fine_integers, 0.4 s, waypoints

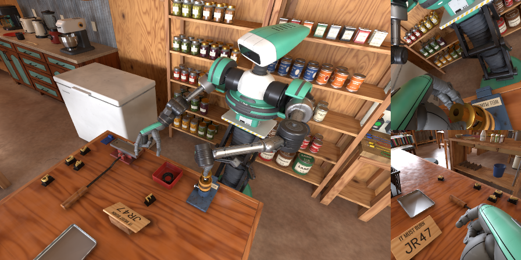R 613 -158 211, 48 40 -78, 63 -77 0, 48, tips 15 3 125, 15 90 126, 7 43 74, -10 41 66, -21 40 59. L 493 62 168, 1 -2 -100, 87 49 0, 19, tips 13 -30 124, 25 -64 125, 6 -62 124, -10 -43 55, -22 -42 51. Base. Camera 944 329 794, -62 -47 -62, -64 77 6
61349,-15808,21118,-26090,-9309,-9090,4841,1500,325,12480,1483,9021,12574,667,4311,7389,-990,4066,6556,-2108,3963,5920,49277,6195,16824,15832,26970,-170,1867,1335,-2961,12406,2459,-6439,12516,594,-6218,12447,-992,-4347,5515,-2196,-4218,5063,0,0,0

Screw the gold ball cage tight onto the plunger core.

61191,-15797,21266,-26078,-9319,-9113,4840,1561,330,12482,1491,8996,12566,667,4311,7398,-996,4061,6497,-2081,3959,5922,48925,6276,16779,23210,21069,63,364,2169,-6540,10814,2121,-4449,11741,523,-4805,11809,-1010,-4333,5519,-2150,-4193,5101,-9,11,2
